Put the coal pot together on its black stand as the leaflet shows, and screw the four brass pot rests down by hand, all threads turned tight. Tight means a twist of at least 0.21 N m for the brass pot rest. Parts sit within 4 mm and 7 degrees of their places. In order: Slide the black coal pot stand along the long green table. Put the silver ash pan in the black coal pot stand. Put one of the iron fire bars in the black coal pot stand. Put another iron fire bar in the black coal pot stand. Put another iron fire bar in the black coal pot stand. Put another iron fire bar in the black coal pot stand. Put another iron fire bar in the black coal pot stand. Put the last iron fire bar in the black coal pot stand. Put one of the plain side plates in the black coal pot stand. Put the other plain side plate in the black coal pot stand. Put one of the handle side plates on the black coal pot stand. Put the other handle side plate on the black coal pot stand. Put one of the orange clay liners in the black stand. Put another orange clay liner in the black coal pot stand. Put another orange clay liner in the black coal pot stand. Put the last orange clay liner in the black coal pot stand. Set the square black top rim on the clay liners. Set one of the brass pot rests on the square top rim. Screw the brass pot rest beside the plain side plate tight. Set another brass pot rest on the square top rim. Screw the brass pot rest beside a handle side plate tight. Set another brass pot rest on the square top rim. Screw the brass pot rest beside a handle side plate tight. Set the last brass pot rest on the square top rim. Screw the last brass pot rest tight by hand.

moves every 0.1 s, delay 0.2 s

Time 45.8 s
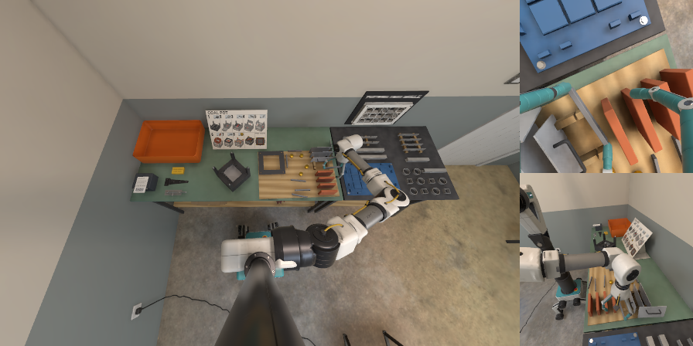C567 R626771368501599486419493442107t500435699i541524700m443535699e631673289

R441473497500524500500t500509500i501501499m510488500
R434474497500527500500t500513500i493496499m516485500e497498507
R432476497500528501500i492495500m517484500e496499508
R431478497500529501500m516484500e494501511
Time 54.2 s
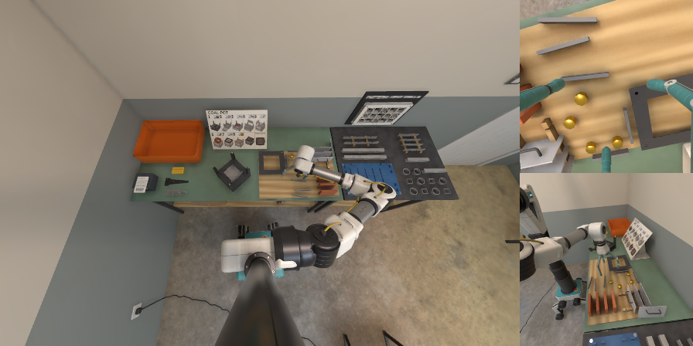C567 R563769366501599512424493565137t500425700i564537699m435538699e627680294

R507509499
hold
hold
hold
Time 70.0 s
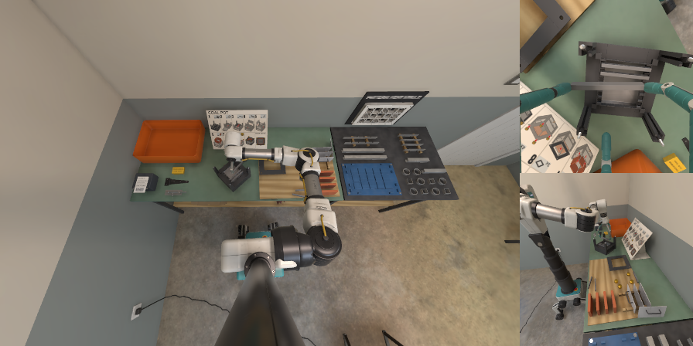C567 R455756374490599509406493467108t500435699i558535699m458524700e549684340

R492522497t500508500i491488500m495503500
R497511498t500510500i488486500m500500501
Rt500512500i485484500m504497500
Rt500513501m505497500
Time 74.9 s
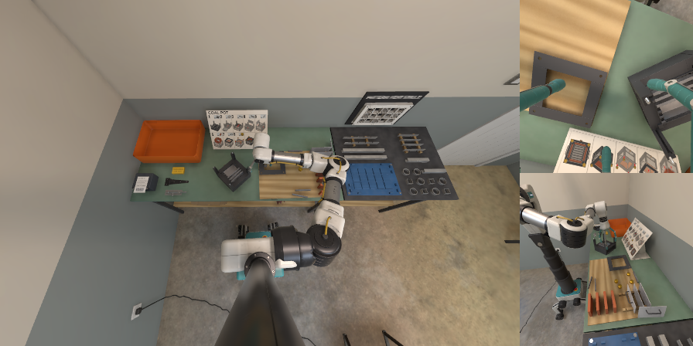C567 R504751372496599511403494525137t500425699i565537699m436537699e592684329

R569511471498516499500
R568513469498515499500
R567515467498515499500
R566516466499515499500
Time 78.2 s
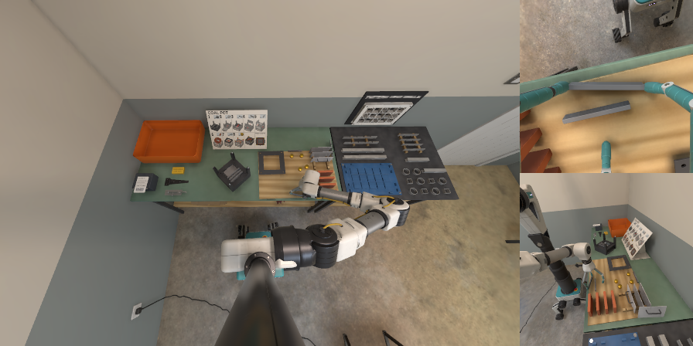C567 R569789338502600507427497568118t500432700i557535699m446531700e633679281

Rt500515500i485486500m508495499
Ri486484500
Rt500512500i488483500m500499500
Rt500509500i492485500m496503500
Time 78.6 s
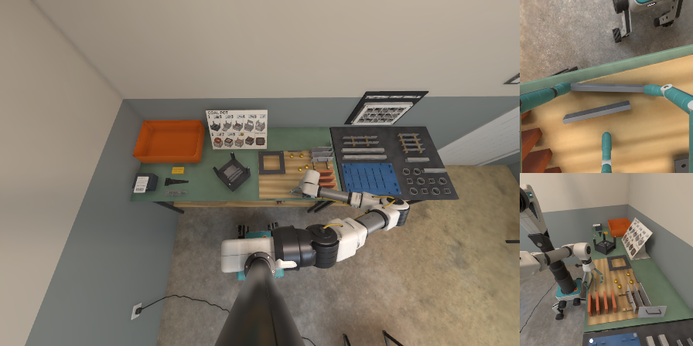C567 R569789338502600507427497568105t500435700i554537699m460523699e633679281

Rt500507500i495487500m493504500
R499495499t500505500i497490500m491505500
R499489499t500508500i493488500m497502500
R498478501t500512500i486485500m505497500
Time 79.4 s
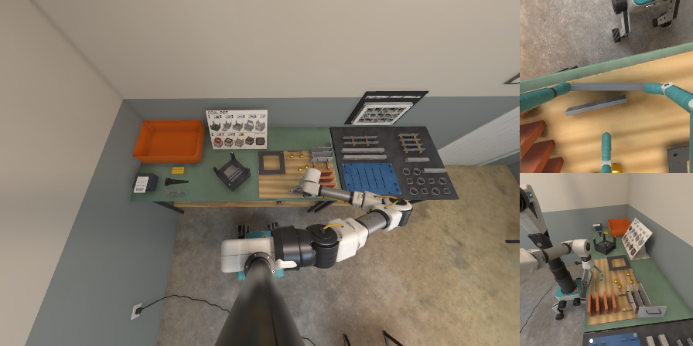C567 R568780340501600507426496567106t500435699i557536699m460523700e634676281

R455459542499492500500t500507501i492488501m493504501
R449464545500491500500t500506501i494490501m492505501
R446469545500491500500t500505501i495492501m494504500e465509553
R444472544500490500500t500510500i488488500m502499499
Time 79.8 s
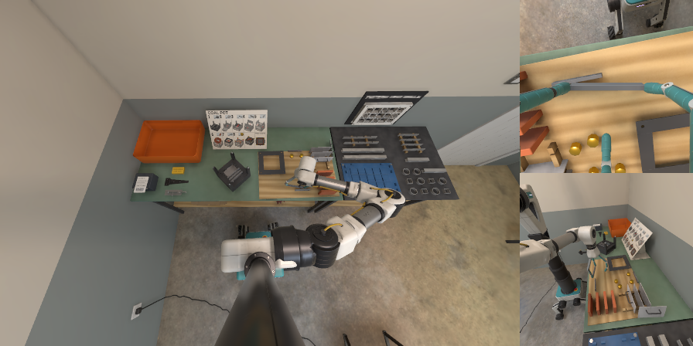C567 R555767352501600507421496561112t500434699i558535699m454527700e627679294

R442474544500490500500t500513500i483485500m509495499
R440477543500489500500t500514500i483485500
R439478542501488500500i485484500m505497500
R437480540501488500500t500511500i488485500m499501500
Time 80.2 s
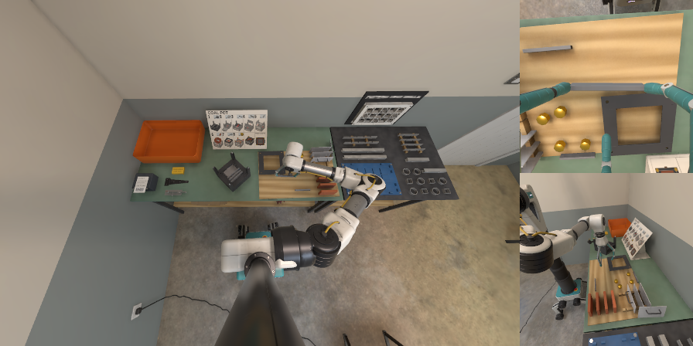C567 R537759367500600506415497552106t500435699i556536699m459524699e613681312

R436481538501487500500t500508500i492487500m494503500
R435483535501487500500t500506501i494489501m492504501e443495540
R433484533501486500500t500505501i495491501m493504501
R432486529500485500500t500507501i493489501m498501500
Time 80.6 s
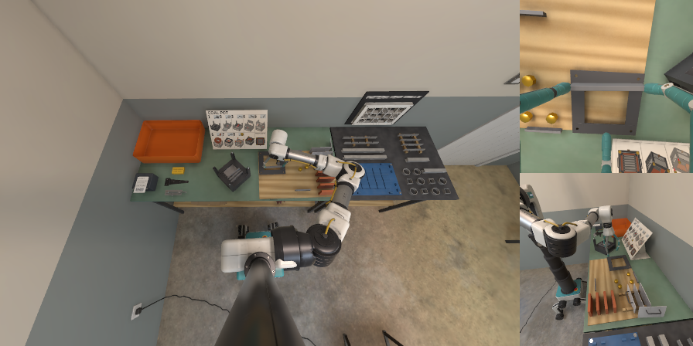C567 R517753380499600507408496539111t500434699i557535699m455526700e596682327

R430487526500484500500t500512500i485486500m506497499
R429489521501484500500t500514500i483485500m509495499
R428491516501483500500i483484500
R427494510501482500500i486483500
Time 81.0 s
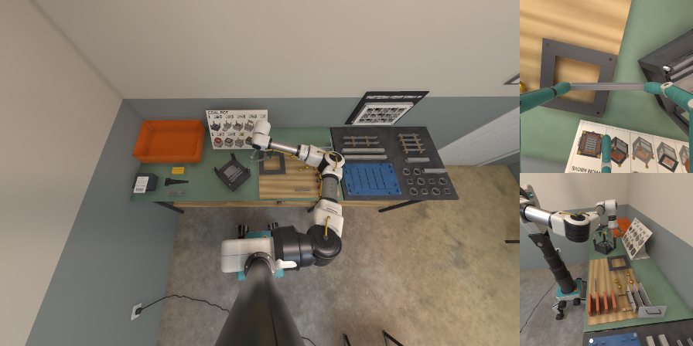C567 R495749389498600506403497523108t500435699i556536699m458524699e575679337

R427497503501481500500t500510500i490485500m497502500e437493511
R427502494501480500500t500507500i493487500m493504500e438495507
R429507485501480501500t500506500i495489500m492505500e445499502
R434515475501480501500t500506500i495491500m494503500e449505499
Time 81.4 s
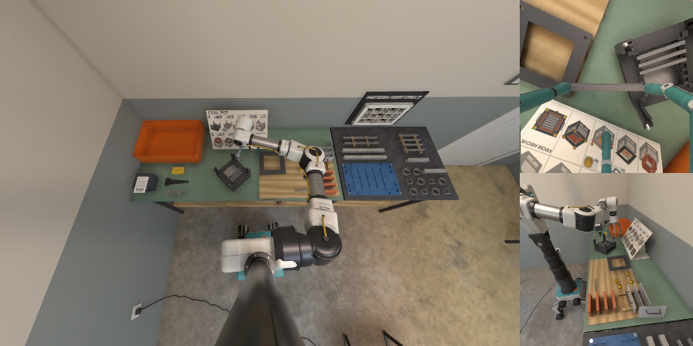C567 R472749392497600506400497502109t500434699i557535699m457525699e554677341

R441522467501482501500t500510501i488488501m502499501
R451531463501484500500t500513501i483485500m508495500
R463538464500487500500i482484500m508495500
R476538471500491500500t500513500i484484500
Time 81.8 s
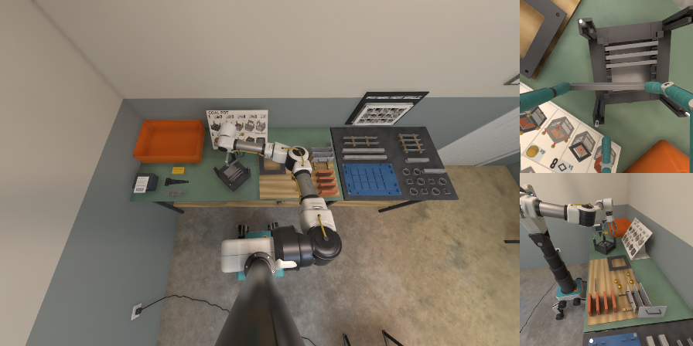C567 R453756383496600505402497481109t500435699i557535699m456525700e540680341

R487533481t500512500i488484500m499500500
R494522490t500509500i492487500m495503500
R497512496500499501500t500506500i494489500m493505500
Rt500505500i495491500m493505500
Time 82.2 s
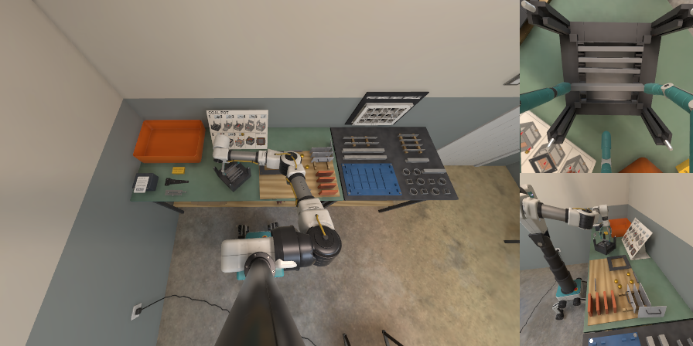C567 R447767376495600505404497473107t500435699i556536699m458524700e535686338

Rt500507501i492489501m497501500
Rt500512501i486486501m505497500
Rt500514501i484484501m508495500
Ri484484500m507496500
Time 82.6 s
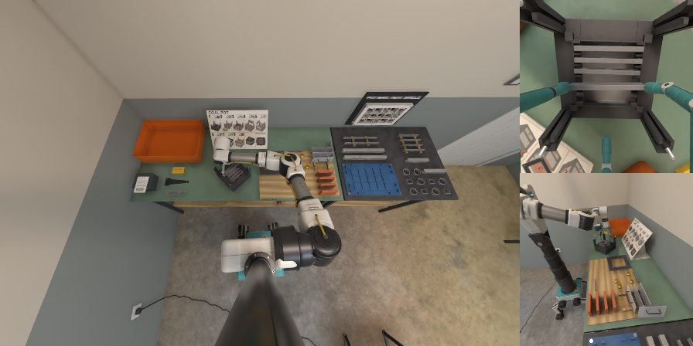C567 R446768376494600505404496473111t500434699i557535699m454527700e535687338

R499503498
R499507498500501499500t500512500i488484500m499500500
R499512498500502499500t500509500i491486500m495503500
R498515499t499507500i494489500m493504500
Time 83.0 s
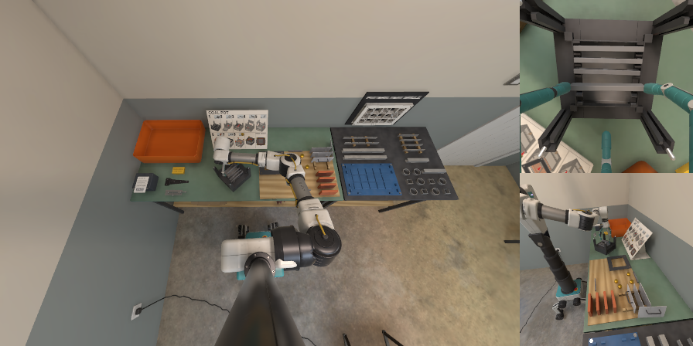C567 R446769376495600505404496473106t500435699i556535699m460523700e535688337

R499514499t500506500i495491500m493504500
R499512499500501500500t500510500i490488500m500501500
R499507499t499513501i484484501m507496500
Rt500513501i483484500
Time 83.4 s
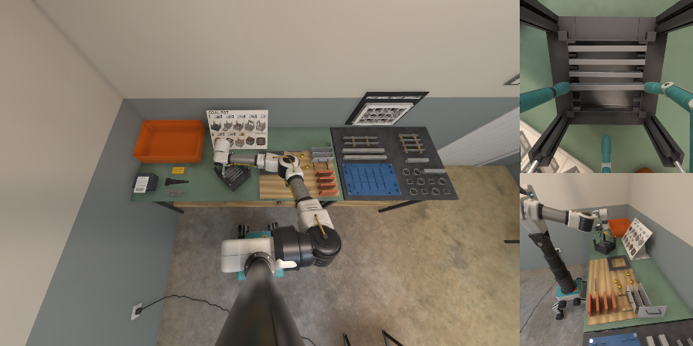C567 R446774376495600505403497475112t500434699i558535699m453527700e534690336

Ri484484500m505497500
Ri488484500m499500500
Rt499510500i492487500m496503500
Rt499507500i494489500m493504500
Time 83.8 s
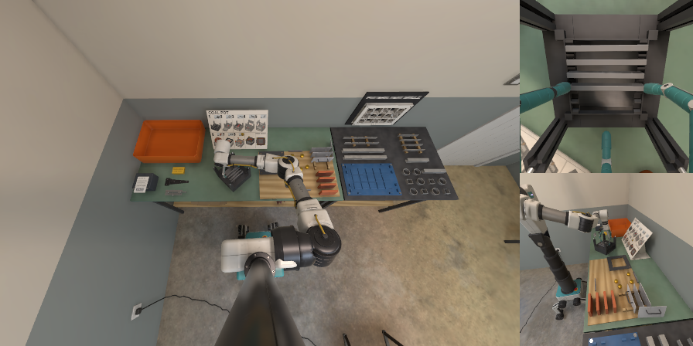C567 R446775376495600505403496475106t500435699i556535699m460523700e533691336

Rt500504500i497494500m498501500
Rt500500501i499500500m504497500
R500498499t500499500i499501500m504498500
Rt500499500i500501500m501499500
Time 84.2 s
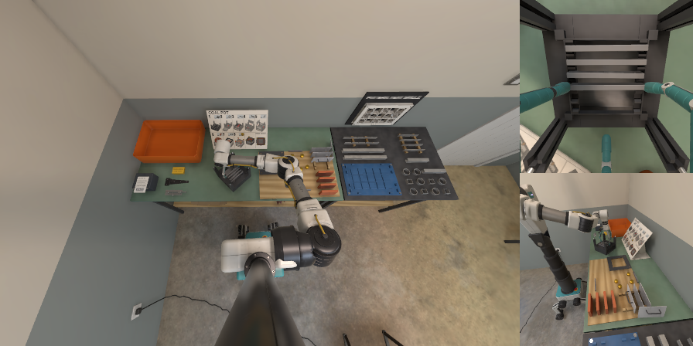C567 R446775376495600505403496475110t500434699i558536699m457525700e533691336

R499495499t500498500i501500500m498501500
R499489499t500498500i502501500
R500482501t500495500i505501501m494503500
R503477505501501500500t500491500i509503501m485509500
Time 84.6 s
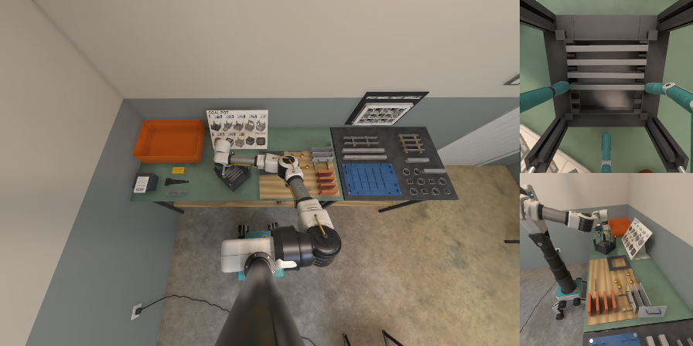C567 R446774376495600505403496475112t500431699i559537699m457524700e534690336

R510474513501503500500t500492500i508502500m481511500e510485507
R521473525501505501500t500497500i503500500m485509500e517483509
R533474535501508501500t500502500i499499500
R545476539502510502500i497498500m497502499
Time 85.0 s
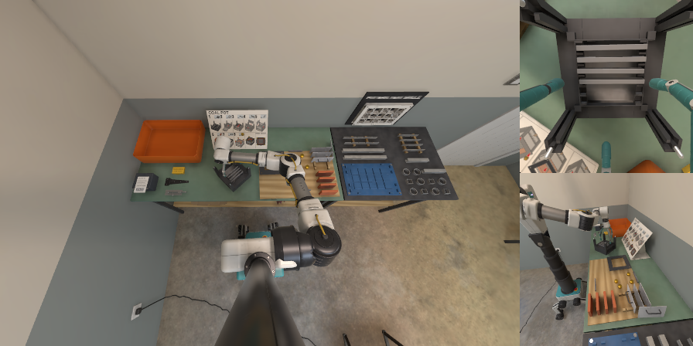C567 R449767380495600506403496478139t500422699i568540700m438536700e537686339

R554478536503512502500
R561481530503513502500
R566483523503514502500
R569485515503514502500e561495496
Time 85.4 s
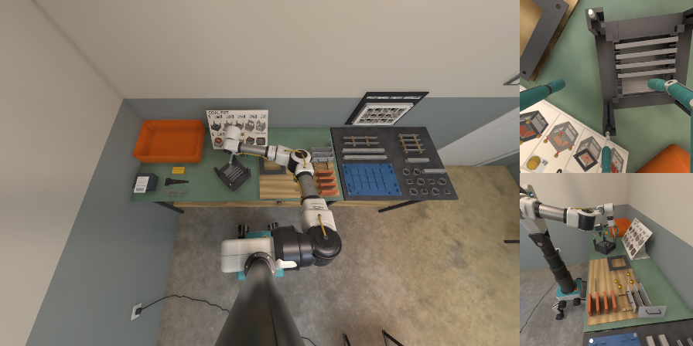C567 R465759392493599509401494490138t500425699i565538700m435538699e551683340

R570488507503513501500
R571490499503513501500
R571492492502512501500
R572494486502512501500
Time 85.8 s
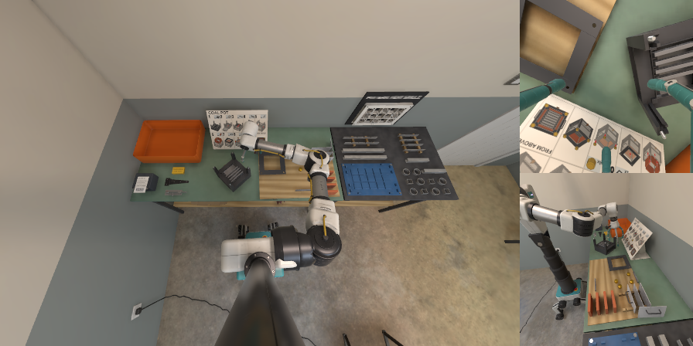C567 R488756396493599514400492505138t500425699i565538700m435538699e571682337

R571496480502512501500
R570498476502512500500e566497467
R568499471502511500500
R566501468502510500500
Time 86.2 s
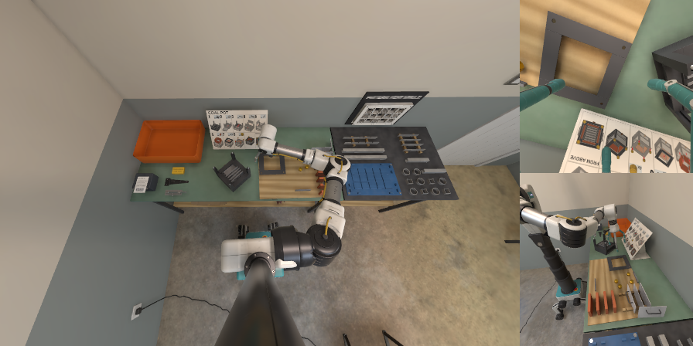C567 R511754391493598517402490518138t500425699i565538700m435538699e593682328

R564502465502510500500
R563504462502510500500
R562506459502509500500
R561508457502508500500
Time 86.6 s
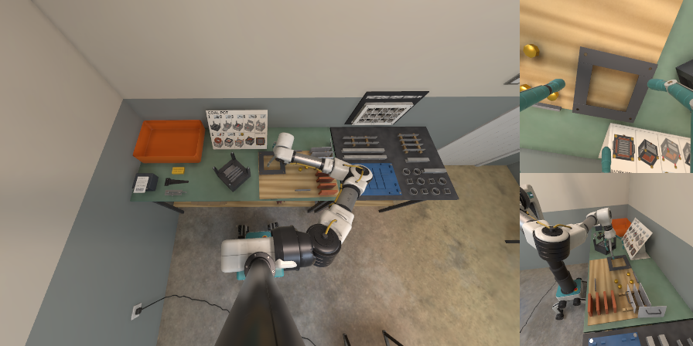C567 R532755381495598521405489529138t500425699i565538700m435538699e612681315

R559510455502508500500
R557513454502508500500
R555516452501508500500
R553520452501507500500
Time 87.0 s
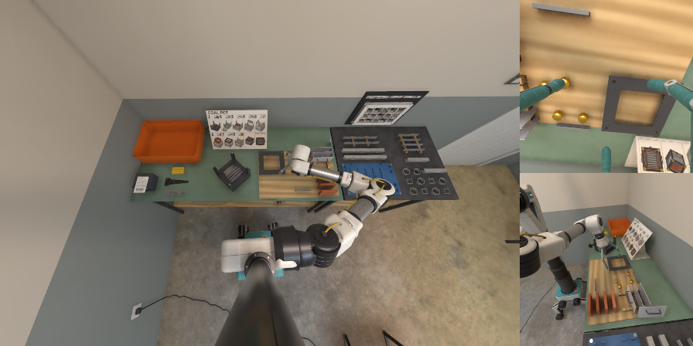C567 R552758367497597524408488538138t500425699i565538700m435538699e627677296

R548525454501506500500
R541530459501505500500
R530531469501504500500
R518527480
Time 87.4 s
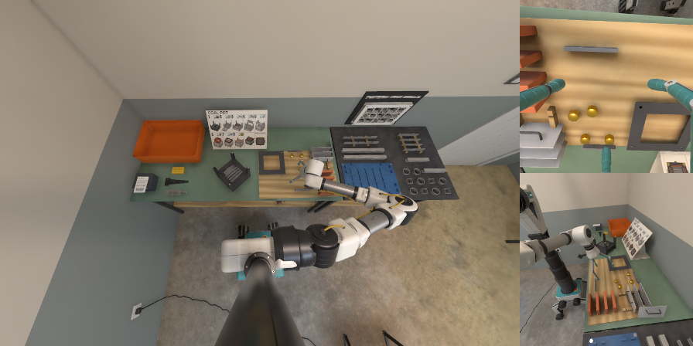C567 R568766353499597525411487544138t500425699i565538700m435538699e636671278

R508519489
hold
R500504498
hold
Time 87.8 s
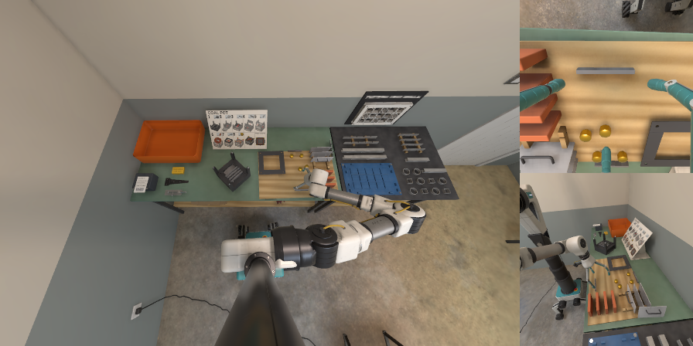C567 R573774348499597526412487546138t500425699i565538700m435538699e638670274

hold
R499499499
R499500499
R499506499
R498513499
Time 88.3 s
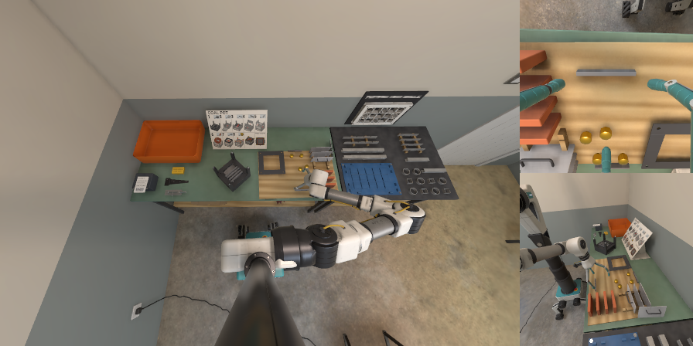C567 R573775348499597526412487546138t500425699i565538700m435538699e638670274

R498522499
R498527499e496509506
R499527499
R499522499
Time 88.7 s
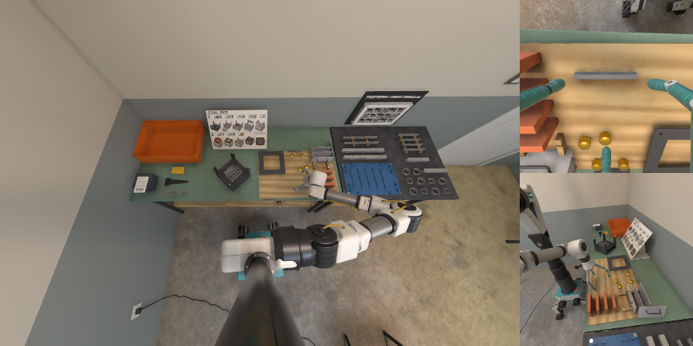C567 R573781348499597526412487546138t500425699i565538700m435538699e637673275

R499514499
hold
hold
Rt500503500i498499500m503498500
